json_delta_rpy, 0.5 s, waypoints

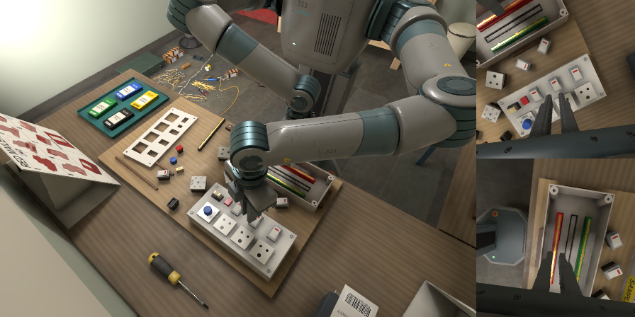R 458 131 67, 1 0 -100, 100 -1 1, 14. L 711 153 127, 0 0 -100, 35 94 0, 14. Base. Camera 950 320 727, -48 -39 -79, -60 80 -3

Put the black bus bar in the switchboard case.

{"right": {"position": {"x": 63.2, "y": -152.7, "z": 39.1}, "rotation": {"roll": 0.1, "pitch": 0.0, "yaw": 2.6}}, "left": {"position": {"x": -0.8, "y": -1.2, "z": -0.8}}, "base": {"forward": 0.1, "left": -0.1, "turn_left": 0.0}}
